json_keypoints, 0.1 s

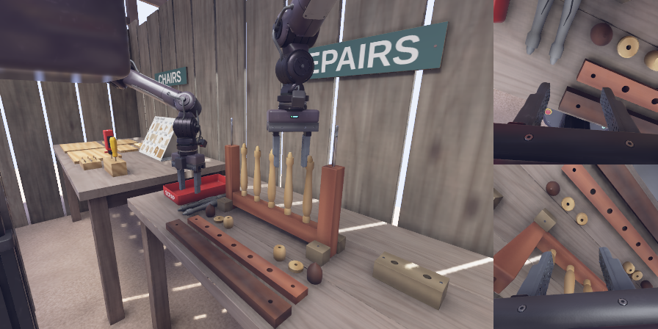R 434 -211 271, 0 0 -100, -73 69 0, 54. L 385 165 122, 0 0 -100, 24 -97 0, 60. Base. Camera -38 -539 406, 68 69 -25, 71 -71 0
{"right": {"points": [433.5, -211.4, 390.5, 460.9, -236.7, 270.6, 406.9, -185.6, 270.5]}, "left": {"points": [385.1, 165.1, 242.1, 394.7, 126.5, 122.0, 375.1, 204.1, 122.2]}, "base": [0.0, 0.0, 0.000]}

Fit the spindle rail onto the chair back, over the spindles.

{"right": {"points": [413.3, -219.6, 353.9, 446.9, -242.1, 233.9, 380.1, -196.4, 233.9]}, "left": {"points": [384.6, 151.4, 239.0, 403.6, 116.5, 118.9, 365.0, 186.6, 119.1]}, "base": [0.0, 0.1, 0.000]}
